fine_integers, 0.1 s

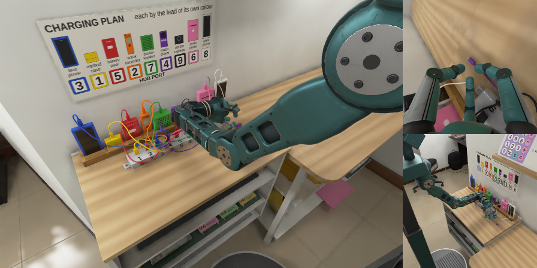R 512 -208 55, -1 -74 -67, 1 67 -74, 23, tips 0 -20 153, 17 10 152, -17 10 153. Base. Camera 10 283 592, 61 -42 -67, -55 -83 1
51197,-20833,5546,-227,-28635,12732,2265,0,-1974,15264,1667,962,15227,-1722,994,15258,0,0,0

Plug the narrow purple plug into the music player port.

51241,-21331,5238,-234,-28643,12728,2244,0,-2029,15279,1633,1001,15231,-1816,1002,15280,3,0,-1
